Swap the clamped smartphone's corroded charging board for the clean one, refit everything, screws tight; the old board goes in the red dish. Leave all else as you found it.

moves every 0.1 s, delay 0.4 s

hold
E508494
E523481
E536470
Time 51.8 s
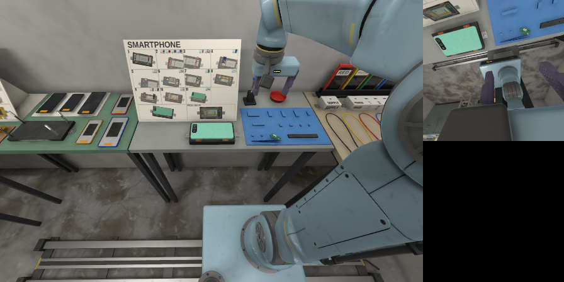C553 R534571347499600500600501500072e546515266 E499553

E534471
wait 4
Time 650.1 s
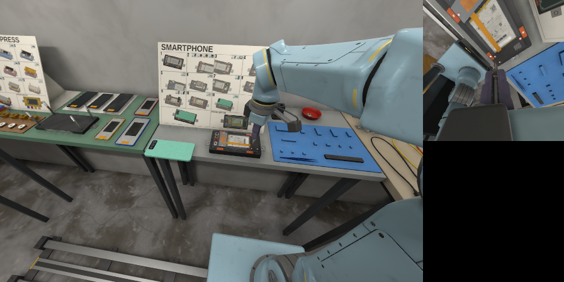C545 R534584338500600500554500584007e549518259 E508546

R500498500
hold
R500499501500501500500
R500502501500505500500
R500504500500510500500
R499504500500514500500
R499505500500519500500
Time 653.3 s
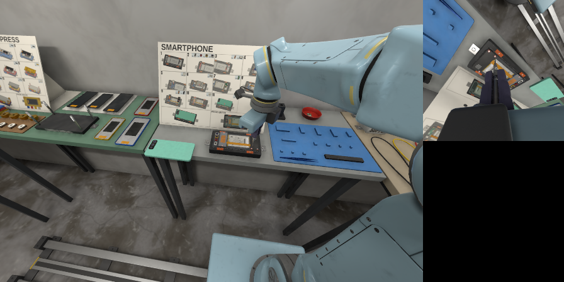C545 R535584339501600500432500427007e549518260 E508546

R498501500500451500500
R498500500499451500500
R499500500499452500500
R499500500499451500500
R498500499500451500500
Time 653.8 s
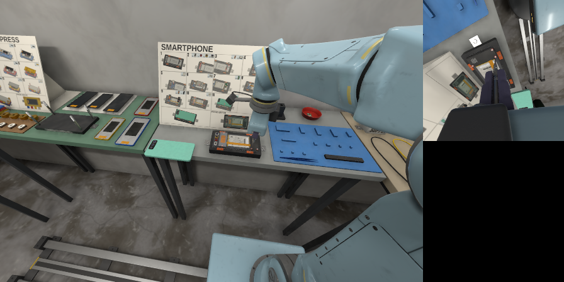C545 R535584339501600500474500403007e549518261 E508546

R498500499500451500500
R499499498500451500500
R499500499499451500500
R499500499499451500500
R500500499500452500500
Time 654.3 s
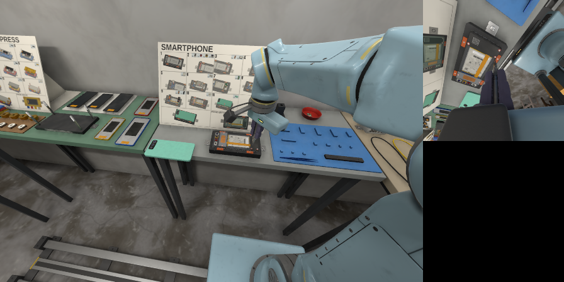C545 R534584339501600501569500428007e549518260 E508546

R500500498500450500500
R500500498500451500500
R501500498500452500500
R501500498500453500500
R501501499500461500500
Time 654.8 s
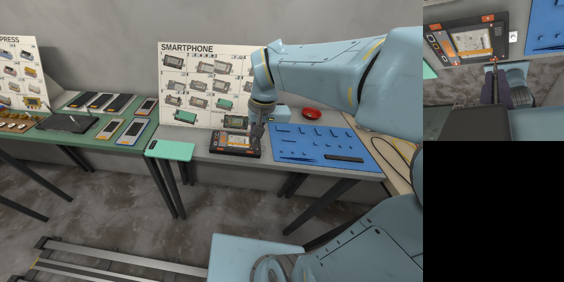C545 R533584339500600501599500513007e549518260 E508546

R500503500500479500500
R500503500
R500502500
hold
hold
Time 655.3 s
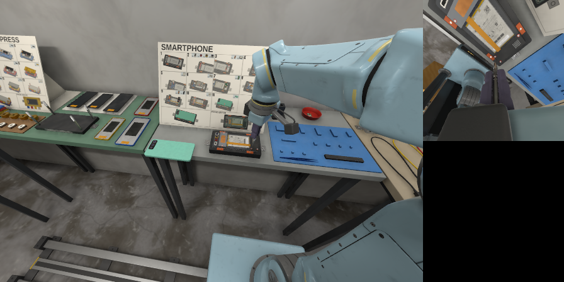C545 R534584338500600501562499579007e549518259 E508546

R500502501499505500500
R500502501499510500500
R500503500500515500500
R500505500501520500500
R500505501500531500500
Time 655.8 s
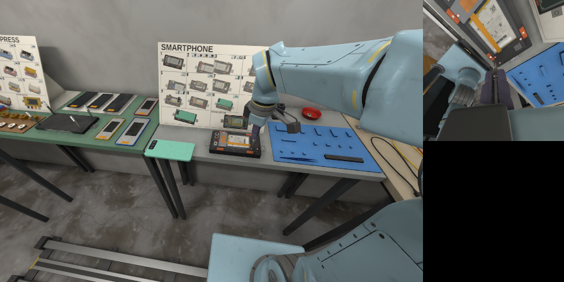C545 R534585338500600501559500581007e549518259 E508546

R500505502499543500500
R500505501500548500500
R500505502500549500500
R500505502500549500500
R500505502499549500500
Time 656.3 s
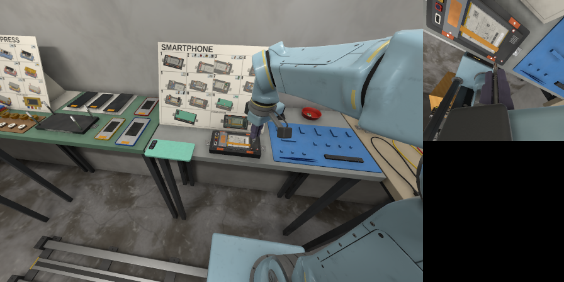C545 R533585338500600501586500551007e549518259 E508546

R501505502500549500500
R501505501500549501500
R502505501500550501500
R501505501500550500500
R501505501500550500500
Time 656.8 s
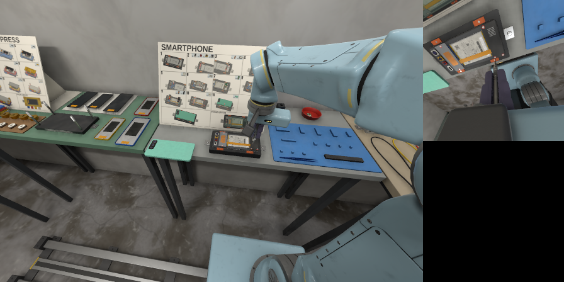C545 R533585339501600501593500464007e549518260 E508546

R501505501500551500500
R502505500500551501500
R502505500500552501500
R502505500500551500500
R501505500500551500500
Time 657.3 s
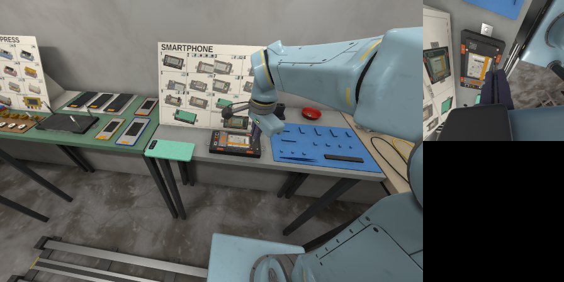C545 R534585339501600500518500402007e549518261 E508546

R501502499501540500500
R501498500500520500500
R501495500
hold
hold
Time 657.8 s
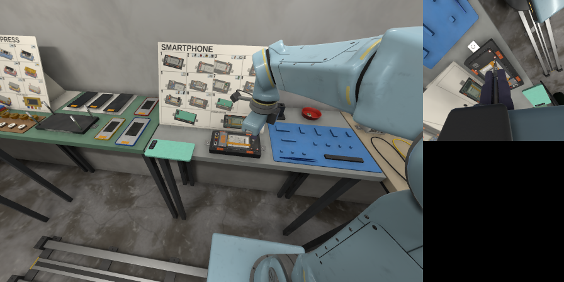C545 R535585339501600499435500424007e549518261 E508546

hold
hold
R500498501500479500500
R499497501500459500500
R500498500500452500500
R502500499500451500500
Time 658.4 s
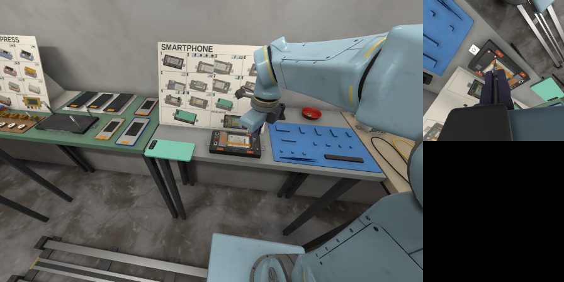C545 R535584339501600499431500428007e549518261 E508546

R503500500499452500500
R503500500499453500500
R504500499500453500500
R505500498500454500500
R504500499500454500500
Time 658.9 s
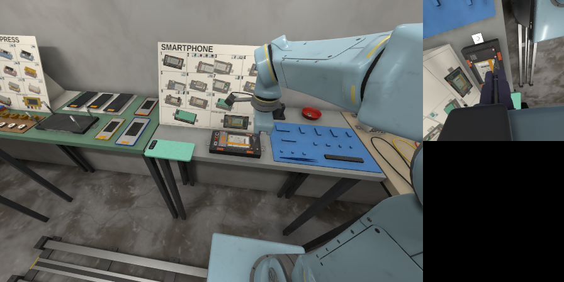C545 R536583339501600500492500400007e549518260 E508546

R503501499500453500500
R502501498500453500500
R500501498500468499500
R500500499500488499500
R500500500
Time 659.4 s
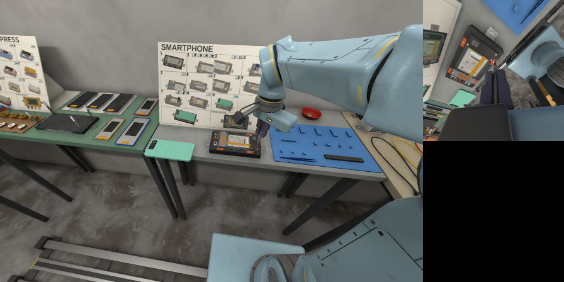C545 R538583339500600501573500431007e549518259 E508546

hold
R500500500500499500500
R500501500499483500500
R500502499499464501500
R500502499499454501500
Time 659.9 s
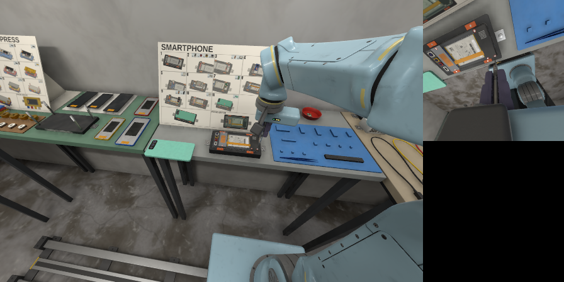C545 R538583338501600501596500471007e550518258 E508546

R500501498500452500500
R500500499500452500500
R501500498500452500500
R501501499500453500500
R500502499500464500500
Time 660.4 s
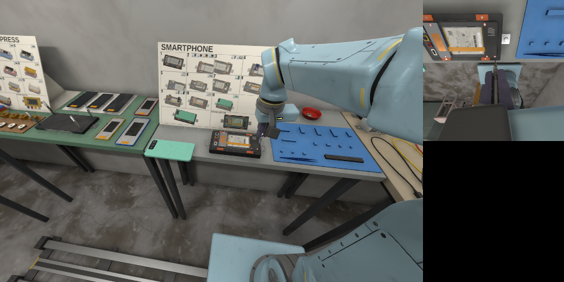C545 R538584338500600500599500516007e550518258 E508546

R500503500500484500500
R500503500
hold
R500502500500500500500
hold
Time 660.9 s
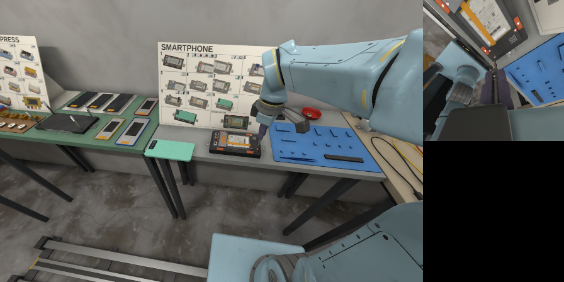C545 R538584337500600500554500584007e550518258 E508546

hold
R501501500
R501499500
R501498500
hold
R500501500500503500500
R499503500500508500500
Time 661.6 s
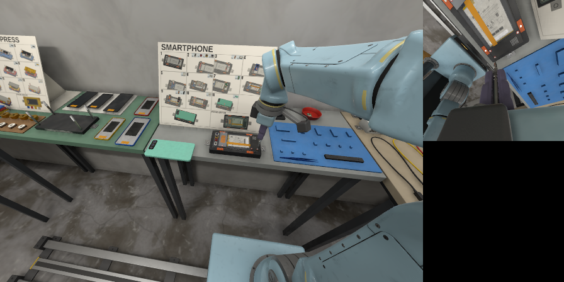C545 R539585337499600500551500586007e550518258 E508546

R499504500500512500500
R499504500500516500500
R499505500500526500500
R499505501500538500500
R499505501500546500500
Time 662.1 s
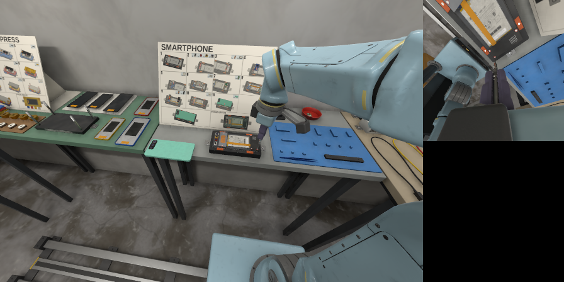C545 R538585337500600501560500580007e550518258 E508546

R500505502499548501500
R500505502500548501500
R500505502500549500500
R500505502500548500500
R500505502500549500500
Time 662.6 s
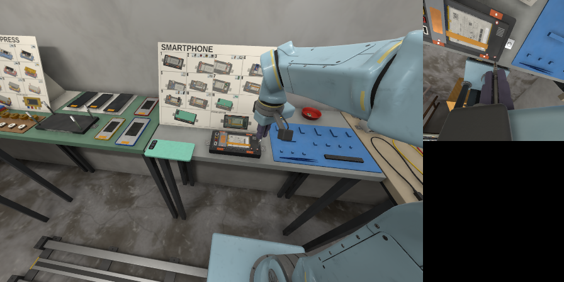C545 R538585338500600501597500522007e550518258 E508546

R501505502500549500500
R502505501500548501500
R502505501500549501500
R502505501500550500500
R502505501500550500500
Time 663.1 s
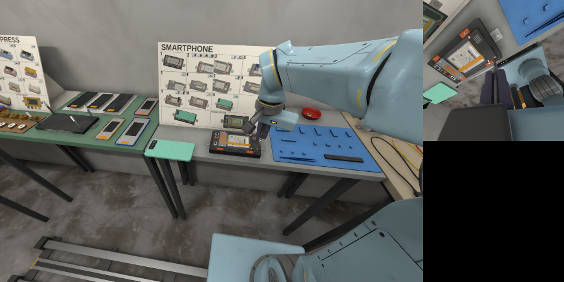C545 R538585338501600501577499436007e549518259 E508546

R502505501500551500500
R502505500500550500500
R502505500500550500500
R502505499501551500500
R502505499500550500500
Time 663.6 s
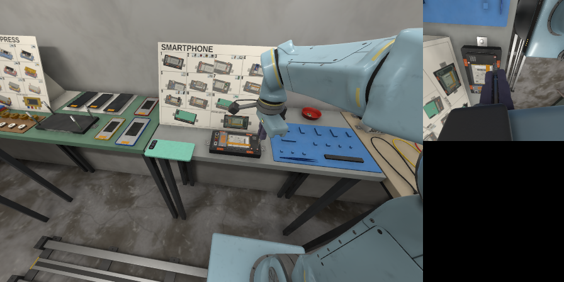C545 R539585339501600500503500400007e549518260 E508546

R502504499500551500500
R501503499500551500500
R499501499500541499500
R496501499500521499500
R495500499
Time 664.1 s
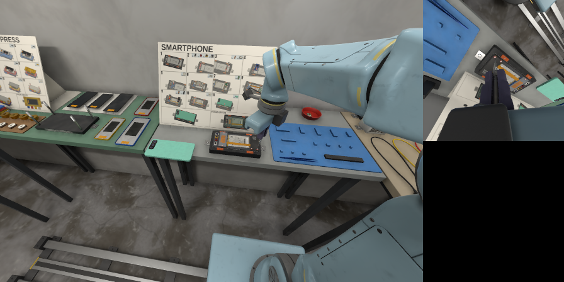C545 R540585338500600499415499448007e549518260 E508546

hold
hold
hold
R503499501500480501500
R504497501500460500500
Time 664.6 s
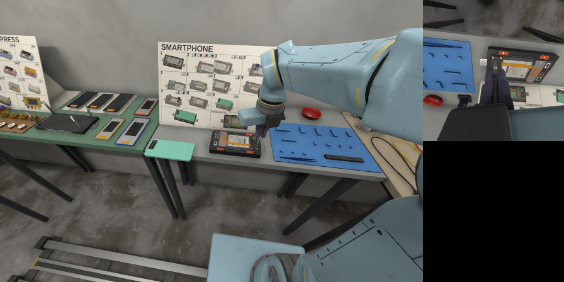C545 R539585338500600499402500483007e549518259 E508546

R503497502500453500500
R500499502499453500500
R500501502499451500500
R499500500500451500500
R499500500500451500500
R498500501499451500500
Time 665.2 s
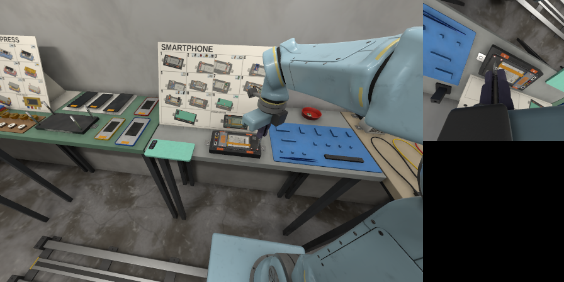C545 R540584338501600500421500439007e549518259 E508546

R498501501499451500500
R498500499500451500500
R499500499500451500500
R499500500499452500500
R499500499499452500500
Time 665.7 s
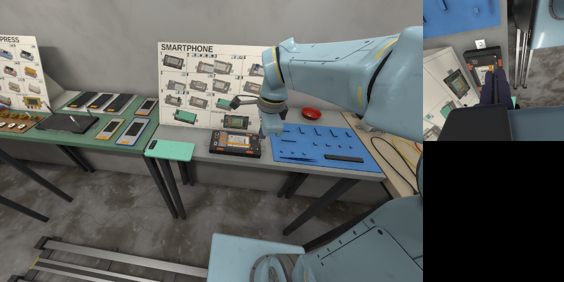C545 R539584339501600500511500401007e549518260 E508546

R499500498500451500500
R499500498500451500500
R499500498500451500500
R500500498500451500500
R500500498500452500500
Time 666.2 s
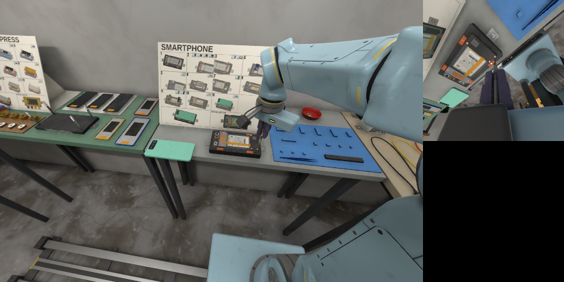C545 R538584338501600500586500449007e550518259 E508546

R500502499500465500500
R500504500500489500500
R500504501500507500500
R500504501500515500500
R500505501500525500500
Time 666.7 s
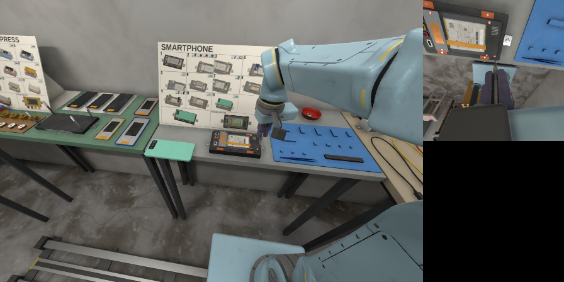C545 R538584337500600501593500536007e550518258 E508546

R500505502500537500500
R500505502500546500500
R501505502500548500500
R501505502500548500500
R501505502500550500500
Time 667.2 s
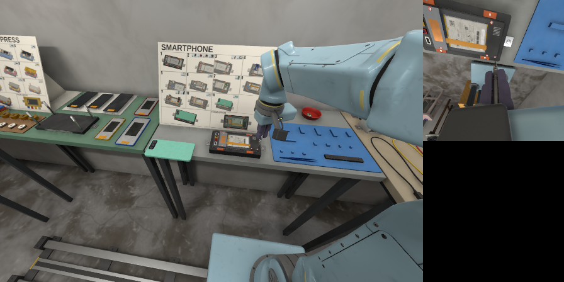C545 R538585338500600501598500519007e550518258 E508546

R502505502500551500500
R502505501500551500500
R502505501500551500500
R502505501500551500500
R502505500500551500500
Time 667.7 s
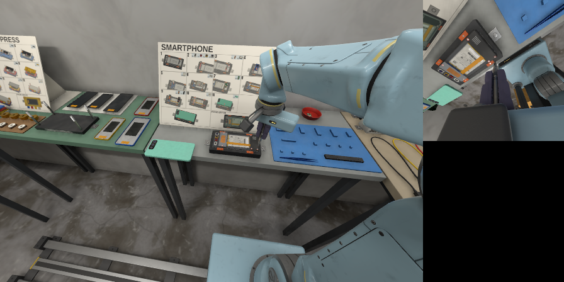C545 R538585339501600501570500429007e549518259 E508546

R502505500500551500500
R502505500500550500500
R502505499500551500500
R502505499500551500500
R502504499500551500500
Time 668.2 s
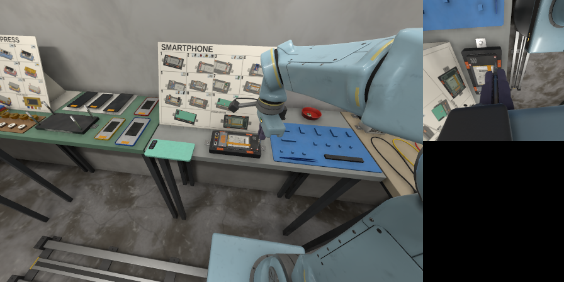C545 R539585339501600500492500400007e549518260 E508546

R501502498500551500500
R499501498500540499500
R497500499500519499500
R496499499
hold
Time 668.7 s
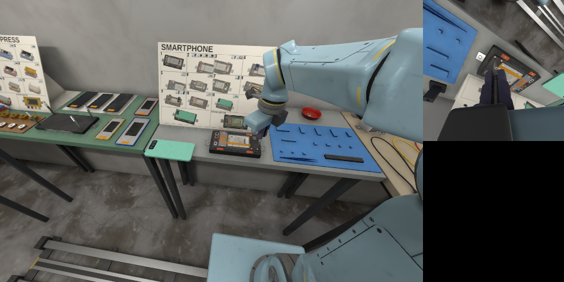C545 R540585338500600499415500448007e549518260 E508546

hold
hold
R502499501500480500500
R503498502500459500500
R502499502500452500500
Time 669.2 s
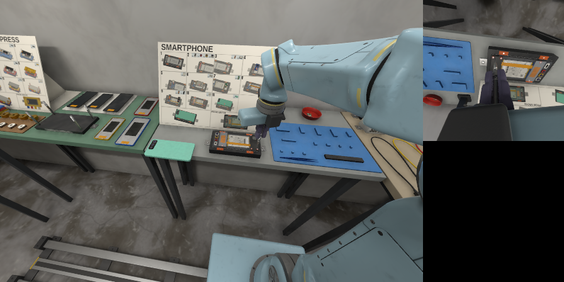C545 R539584338501600499402500482007e549518259 E508546

R500500502499452500500
R500500501499450500500
R499500501499450500500
R498500501499451500500
R498500501499451500500
